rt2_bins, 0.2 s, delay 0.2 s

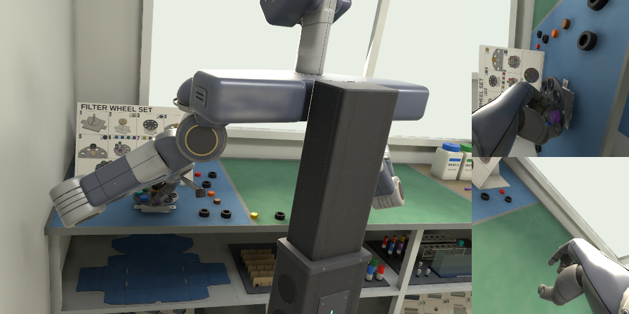R 373 -419 217, 0 0 -100, 100 0 0, 25, tips 15 19 124, 15 75 125, 6 44 74, -10 40 66, -21 39 59. L 449 172 59, 39 42 -82, -73 68 0, 11, tips 15 -28 124, 15 -63 125, 6 -45 63, -10 -43 56, -22 -42 51. Base. Camera -666 556 613, 82 -48 -32, -47 -88 11

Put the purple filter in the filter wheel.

0 128 128 128 128 128 128 189 128 128 128 128 128 128 128 128 128 128 128 128 128 128 128 128 128 130 128 128 128 206 128 131 128 128 125 128 128 128 128 128 128 128 128 128 128 128 128 128
